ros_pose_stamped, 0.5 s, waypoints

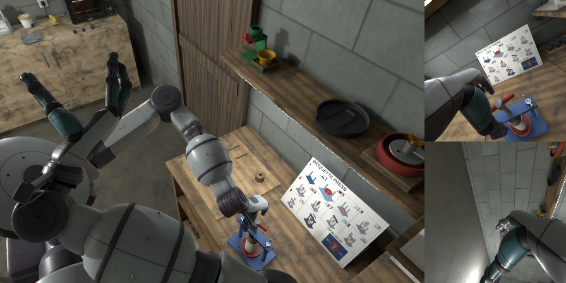R 231 -15 1047, 1 80 60, 100 2 -5, 119, tips 21 -14 152, 30 130 154, 6 130 155. L 652 -102 267, -1 -5 -100, -97 -24 2, 57, tips 21 -5 153, 21 -110 155, 9 -54 93. Base. Camera 248 -516 1331, 31 61 -73, 89 -46 -1
right_pose: {position: {x: 0.2309, y: -0.0151, z: 1.0472}, orientation: {x: -0.328, y: -0.303, z: -0.618, w: 0.647}}
right_gripper: {position: 0.1190}
right_thumb: {thumb_x: 0.0213, thumb_y: -0.0136, thumb_z: 0.1519}
right_index: {index_x: 0.0299, index_y: 0.1296, index_z: 0.1536}
right_middle: {middle_x: 0.0057, middle_y: 0.1303, middle_z: 0.1545}
left_pose: {position: {x: 0.6517, y: -0.1023, z: 0.2673}, orientation: {x: 0.788, y: -0.615, z: 0.012, w: 0.023}}
left_gripper: {position: 0.0571}
left_thumb: {thumb_x: 0.0213, thumb_y: -0.0049, thumb_z: 0.1531}
left_index: {index_x: 0.0211, index_y: -0.1105, index_z: 0.1545}
left_middle: {middle_x: 0.0088, middle_y: -0.0544, middle_z: 0.0925}
base: {forward: 0.0000, left: 0.0000, turn_left: 0.000}

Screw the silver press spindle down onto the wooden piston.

right_pose: {position: {x: 0.2306, y: -0.0132, z: 1.0475}, orientation: {x: -0.325, y: -0.308, z: -0.620, w: 0.645}}
right_thumb: {thumb_x: 0.0212, thumb_y: -0.0135, thumb_z: 0.1519}
left_pose: {position: {x: 0.5911, y: -0.0562, z: 0.2664}, orientation: {x: 0.788, y: -0.615, z: 0.012, w: 0.026}}
left_gripper: {position: 0.0573}
left_thumb: {thumb_x: 0.0214, thumb_y: -0.0049, thumb_z: 0.1532}
left_index: {index_x: 0.0211, index_y: -0.1107, index_z: 0.1545}
left_middle: {middle_x: 0.0088, middle_y: -0.0543, middle_z: 0.0920}
base: {forward: 0.0005, left: 0.0006, turn_left: 0.001}
